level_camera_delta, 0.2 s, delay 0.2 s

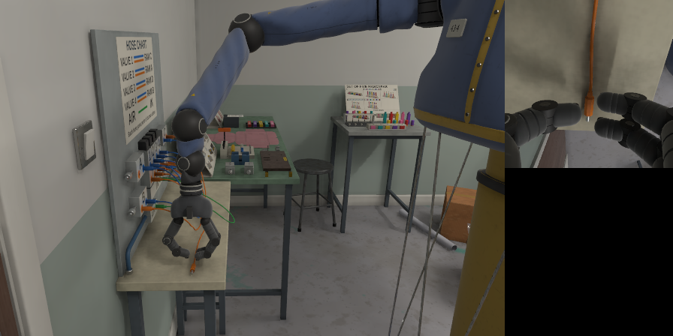R -157 573 932, 1 99 -17, 100 -1 2, 14, tips 0 -19 158, 15 18 160, -15 17 160. Base. Camera 606, 0 32 95, 100 -1 0

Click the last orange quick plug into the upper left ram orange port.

R501505499500498500499t500500500i500501500m500500500 B500500500
